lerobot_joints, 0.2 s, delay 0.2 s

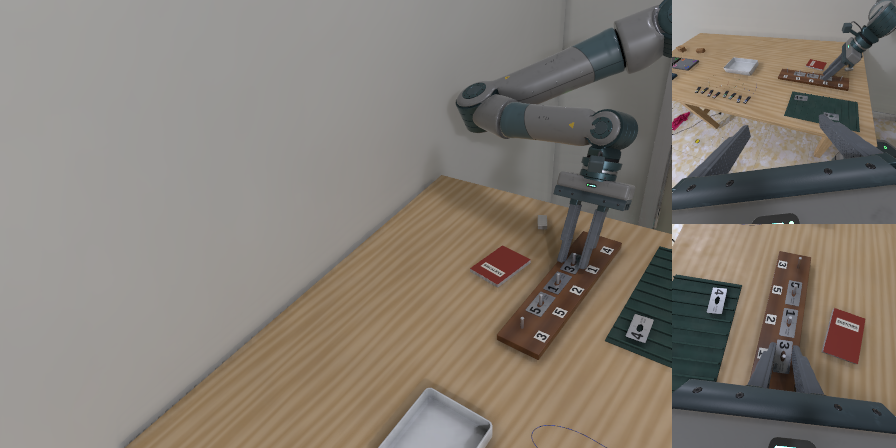R joints 45 64 -57 142 43 -92 -104, 500 -326 833, 48 -7 -87, -15 -99 0, 30. L joints 61 34 -36 103 -89 84 -18, 642 83 1035, 15 -74 -66, -97 -24 4, 128. Torso joints 643. Camera 1345 -186 1550, -62 -54 -57, -55 82 -18
{"right_j1.pos": 44.6, "right_j2.pos": 64.0, "right_j3.pos": -56.7, "right_j4.pos": 141.7, "right_j5.pos": 42.9, "right_j6.pos": -92.4, "right_j7.pos": -103.7, "right_grip.pos": 23, "left_j1.pos": 61.3, "left_j2.pos": 33.7, "left_j3.pos": -36.0, "left_j4.pos": 102.9, "left_j5.pos": -89.3, "left_j6.pos": 84.1, "left_j7.pos": -18.4, "left_grip.pos": 100, "t1.pos": 643.0}

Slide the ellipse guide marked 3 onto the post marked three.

{"right_j1.pos": 50.4, "right_j2.pos": 63.9, "right_j3.pos": -53.7, "right_j4.pos": 142.6, "right_j5.pos": 50.6, "right_j6.pos": -96.5, "right_j7.pos": -104.3, "right_grip.pos": 21, "left_j1.pos": 61.4, "left_j2.pos": 33.7, "left_j3.pos": -36.0, "left_j4.pos": 102.9, "left_j5.pos": -89.3, "left_j6.pos": 84.1, "left_j7.pos": -18.4, "left_grip.pos": 100, "t1.pos": 643.0}
